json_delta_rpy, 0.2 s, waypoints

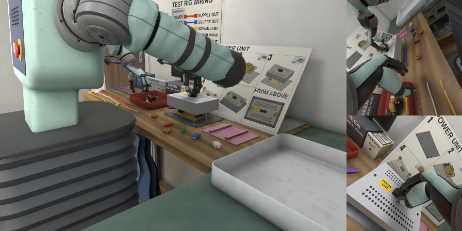R 479 6 916, 0 0 -100, 100 -1 0, 9, tips 12 28 104, 19 49 105, 5 50 105. L 352 194 909, 0 0 -100, -46 89 0, 38, tips 12 -14 105, 20 -64 105, 6 -65 105. Base. Camera -141 -713 1144, 56 76 -32, 80 -60 -1

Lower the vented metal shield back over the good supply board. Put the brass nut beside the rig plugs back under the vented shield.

{"right": {"position": {"x": 0.4, "y": -2.8, "z": -18.0}, "rotation": {"roll": 0.4, "pitch": -0.1, "yaw": 0.8}, "grip": 0.00, "thumb": {"thumb_x": 2.4, "thumb_y": 17.1, "thumb_z": -6.1}, "index": {"index_x": -1.3, "index_y": -9.7, "index_z": -4.1}, "middle": {"middle_x": -0.8, "middle_y": -7.3, "middle_z": -3.8}}, "left": {"position": {"x": -0.4, "y": 0.5, "z": 0.3}, "thumb": {"thumb_x": 0.1, "thumb_y": 0.2, "thumb_z": 0.0}}, "base": {"forward": 0.9, "left": -0.2, "turn_left": 0.0}}
